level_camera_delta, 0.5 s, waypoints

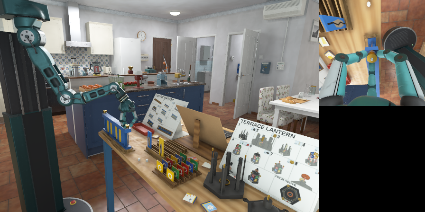R -191 412 1112, 0 100 0, -100 0 -2, 29, tips 0 -22 152, 20 11 152, -20 12 152. Base. Camera 589, 0 25 97, 100 -2 0

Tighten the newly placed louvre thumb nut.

R500501499500500500490t500505501i495497500m505497500 B500500500
